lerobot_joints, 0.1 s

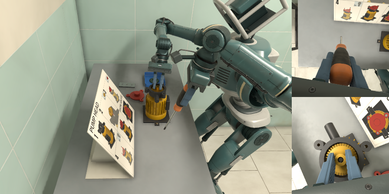R joints 92 50 -87 129 -93 66 16, 381 -76 181, 20 42 -89, 90 -43 -1, 21. L joints 145 64 -109 108 -64 98 26, 397 291 383, 26 -9 -96, -33 -94 0, 29. Torso joints 324. Base. Camera 644 824 808, -18 -78 -59, -98 20 3
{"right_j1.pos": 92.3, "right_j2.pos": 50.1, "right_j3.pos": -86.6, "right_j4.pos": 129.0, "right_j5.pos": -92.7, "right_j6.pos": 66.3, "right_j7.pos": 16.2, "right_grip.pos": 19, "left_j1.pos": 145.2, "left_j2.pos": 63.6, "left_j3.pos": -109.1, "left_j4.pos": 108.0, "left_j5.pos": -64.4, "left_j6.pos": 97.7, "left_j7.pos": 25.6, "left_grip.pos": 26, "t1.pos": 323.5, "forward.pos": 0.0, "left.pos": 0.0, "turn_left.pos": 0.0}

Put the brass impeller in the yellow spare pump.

{"right_j1.pos": 91.9, "right_j2.pos": 49.9, "right_j3.pos": -86.9, "right_j4.pos": 128.8, "right_j5.pos": -93.1, "right_j6.pos": 66.1, "right_j7.pos": 16.0, "right_grip.pos": 28, "left_j1.pos": 145.1, "left_j2.pos": 63.6, "left_j3.pos": -109.1, "left_j4.pos": 107.9, "left_j5.pos": -64.4, "left_j6.pos": 97.6, "left_j7.pos": 25.6, "left_grip.pos": 0, "t1.pos": 323.5, "forward.pos": 0.0, "left.pos": 0.0, "turn_left.pos": 0.0}
